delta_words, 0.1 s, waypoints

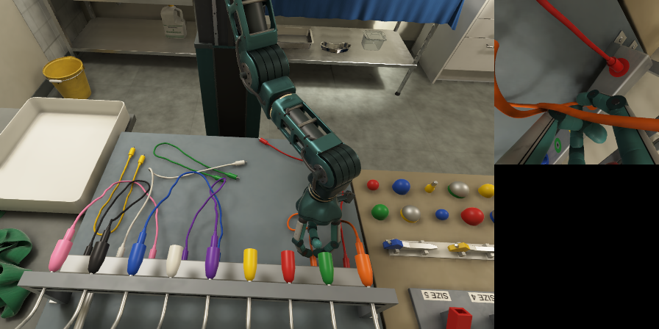R 166 619 232, -2 84 -55, -3 -55 -84, 16, tips 0 29 106, 8 4 147, -9 5 147. Base. Camera 1526, 2 79 61, 100 -3 0

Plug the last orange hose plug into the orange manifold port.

R left 1 near 3 ccw 1 open 17t500500501i512506497m489506498 B501500499
